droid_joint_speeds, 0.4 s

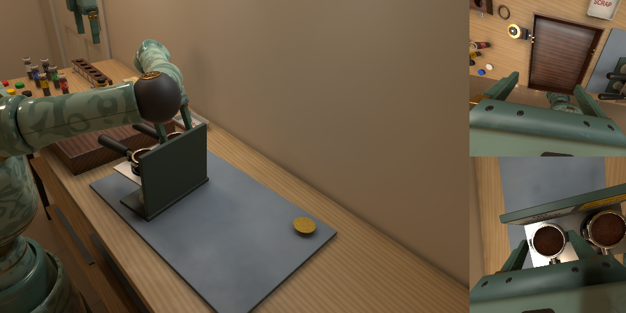R joints 112 36 -101 105 -139 127 102, 496 -220 175, 8 -36 -93, -98 -19 -1, 80. L joints 143 44 -111 98 161 -119 91, 466 235 337, -1 1 -100, 0 -100 -1, 110. Torso joints 284. Base. Camera 45 -959 694, 55 61 -56, 76 -65 4

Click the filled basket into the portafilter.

[0.06, 0.03, 0.00, 0.00, 0.02, 0.03, -0.06, 0.28, 0.00, 0.00, 0.00, 0.00, 0.00, 0.00, 0.00, 0.00, 0.000, 0.000, 0.000, 0.000]
